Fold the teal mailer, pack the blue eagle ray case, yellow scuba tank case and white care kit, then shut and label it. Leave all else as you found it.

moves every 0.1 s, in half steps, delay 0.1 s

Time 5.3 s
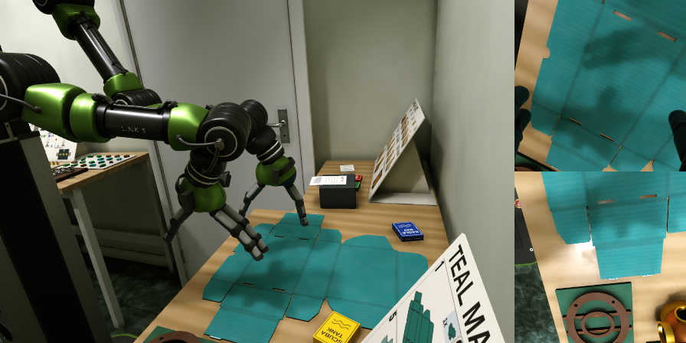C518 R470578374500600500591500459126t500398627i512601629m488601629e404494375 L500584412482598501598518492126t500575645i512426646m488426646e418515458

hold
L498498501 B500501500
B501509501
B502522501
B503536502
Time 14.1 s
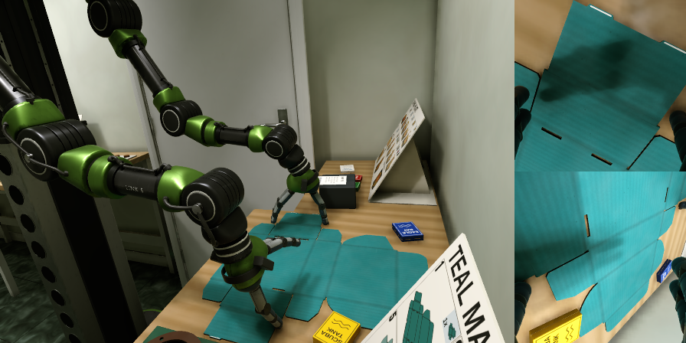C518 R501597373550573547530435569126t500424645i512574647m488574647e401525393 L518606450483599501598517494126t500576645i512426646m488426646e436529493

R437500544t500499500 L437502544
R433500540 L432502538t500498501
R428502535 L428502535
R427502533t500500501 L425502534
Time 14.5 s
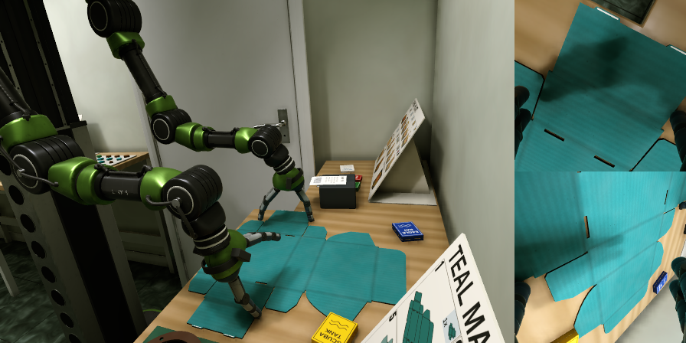C518 R491596380550573547530435570126t500424645i512574647m488574647e389533399 L508606457483599501598517494126t500576645i512426646m488426646e425536500

R425502534 L425504534
R425502534 L425504533
R431502532 L430504530t500497501
R438502528 L435502527
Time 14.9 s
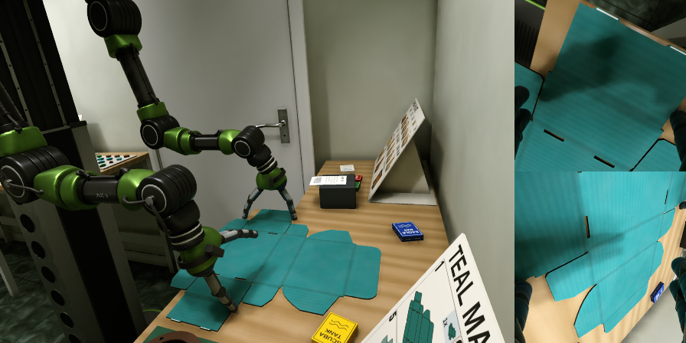C518 R479596386550573547530435570126t500425646i512574647m488574647e376538405 L496606463484599501598516494126t500576645i512426646m488426646e413540506

R447502524 L447502524
R458502518t500499499 L456504519
R473502513 L472504511t500497501
R486502507 L483504506501500502500
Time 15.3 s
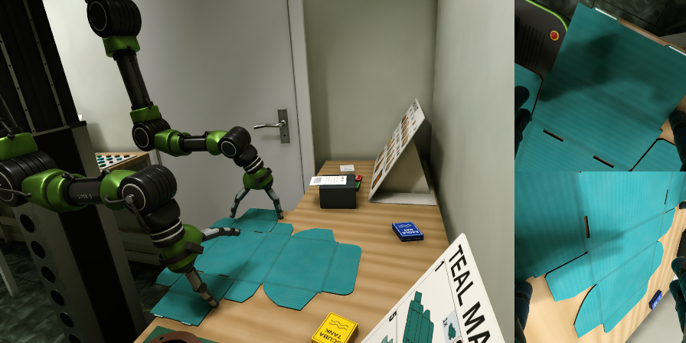C518 R469596390550573547530435570126t500425646i512574647m488574647e367540409 L487606467484599501598517494126t500575645i512426646m488426646e404541511

L493502504t500497502
hold
hold
R505474491508504498500 L494480496501502502500
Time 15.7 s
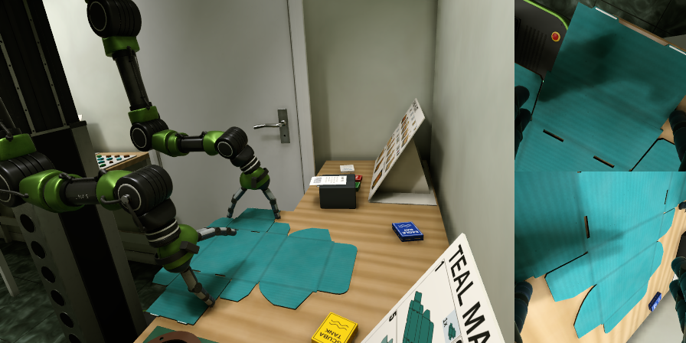C518 R468596390550573547530435570126t500425646i512574647m488574647e366541409 L485606467484599501598516494126t500575646i512426646m488426646e403541512

R516450479517506494500 L485458492502504499500t500499500i500497499m500497499
R532436460537506484500 L452454484500506487500t500501499
R542444444556506477500t500501500 L414464480499508471500t500505497i500497498m500497498
R545460433570506470500t500501500 L384482477499510461500t500505497i500497498m500497498
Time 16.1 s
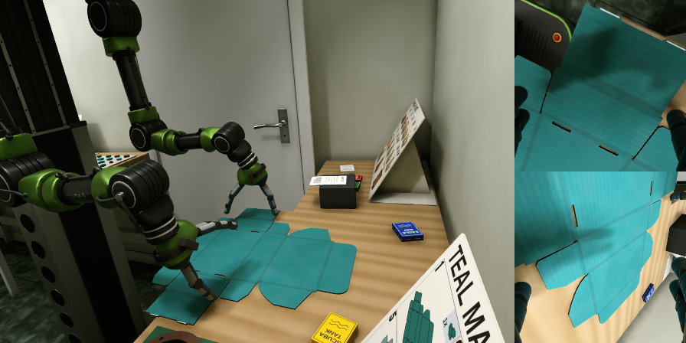C518 R471590388553567552529428563126t500424645i512574647m488574647e368540407 L483601466486599502599514492126t500574646i512424646m488424646e400542513

R544474431573508467500 L375492477497512457500t500505497i500497498m500497498
R540498436571510467500 L375506477494514456500t500504498i500496498m500496498
R535516445565512468500 L380522479491516455500t500505497i500495497m500495497
R522532463555510471500 L387538478490518452500t500504497
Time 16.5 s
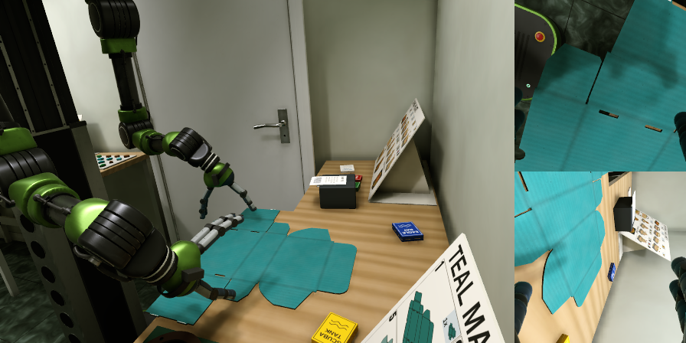C518 R479585377565530570515405526126t500425645i512574647m488574647e378536394 L463599462510599501598490486126t500580643i512421644m488421644e384540529

R506540481542506473500 L391550478487522451500t500503498
R496532495523504480500 L394562479484524450500t500504497i500496497m500496497
R494518501511502490500 L397572481482528449500t500504497i500496497m500496497
L404578482481530452500t500504497i500495497m500495497
